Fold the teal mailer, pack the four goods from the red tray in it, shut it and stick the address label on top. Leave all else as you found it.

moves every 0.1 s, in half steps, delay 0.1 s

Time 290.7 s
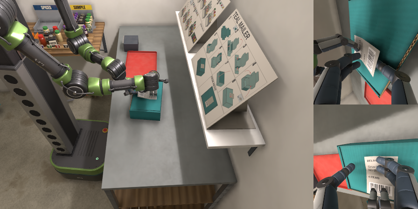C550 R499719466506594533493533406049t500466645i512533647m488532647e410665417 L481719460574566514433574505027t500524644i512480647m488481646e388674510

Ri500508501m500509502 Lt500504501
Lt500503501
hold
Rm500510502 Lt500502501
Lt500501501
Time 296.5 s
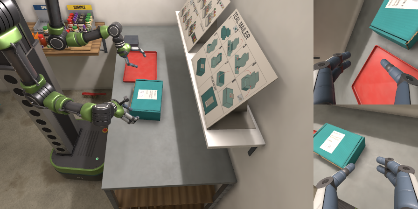C550 R472705406560574531545500411050t500466645i512533646m488533647e369675410 L476705513579561494441572462070t500544646i512457647m488458646e357673520

hold
L496500500
hold
hold
hold
hold
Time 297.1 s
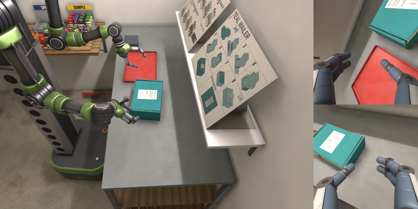C550 R472705406560574531545500411050t500466645i512533646m488533647e369675410 L475705513579561494441572462070t500544646i512457647m488458646e357673520

hold
hold
hold
hold
hold
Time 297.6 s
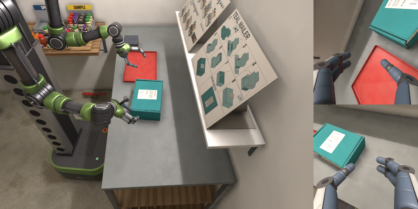C550 R472705406560574531545500411050t500466645i512533646m488533647e369675410 L475705513579561494441572462070t500544646i512457647m488458646e357673520

done
